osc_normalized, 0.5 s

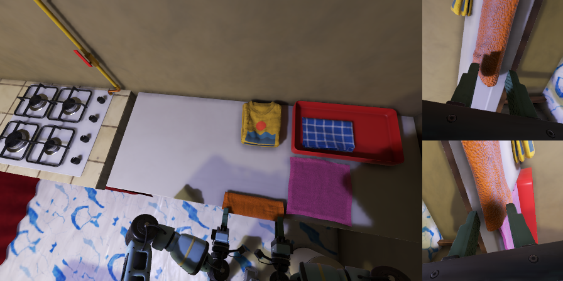R 448 -130 12, 96 1 -27, 27 -1 96, 36. L 450 88 11, 96 -1 -28, -28 0 -96, 36. Base. Camera 450 56 898, 33 15 -93, 15 -98 -11

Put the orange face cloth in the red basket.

[0.059, -0.001, 0.006, 0.000, 0.000, 0.000, 0.35, 0.055, -0.004, 0.010, 0.006, 0.004, 0.000, 0.35, 0.000, 0.000, 0.000]
